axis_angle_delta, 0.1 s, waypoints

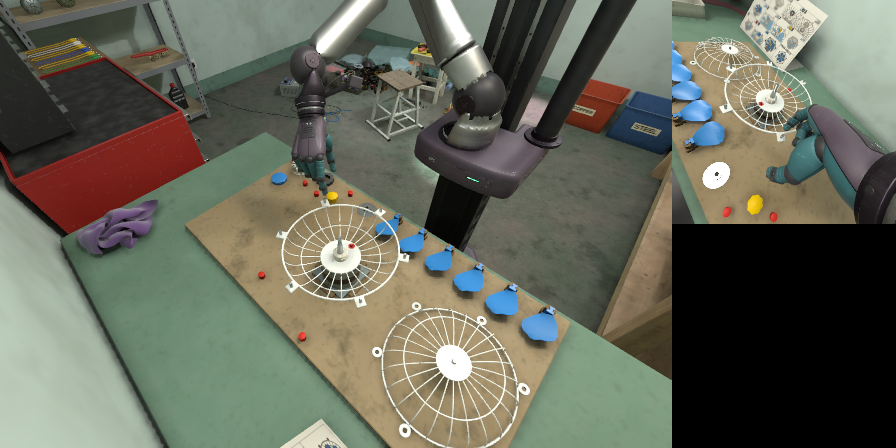R 436 -138 167, -12 20 -97, 85 53 0, 44, tips 15 6 124, 15 87 126, 6 43 74, -10 40 66, -21 39 59. Base. Camera 795 263 626, -45 -48 -76, -70 71 -3

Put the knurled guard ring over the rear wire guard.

position: -3.2 -4.2 -0.8; rotation: -0.05 -0.05 1.00 28.8; gripper: 4.4; thumb: 0.0 0.0 0.0; index: 0.0 0.0 0.0; middle: 0.0 0.0 0.1; ring: 0.0 0.0 -0.1; little: 0.1 0.0 0.0
base: 0.0 0.0 0.0
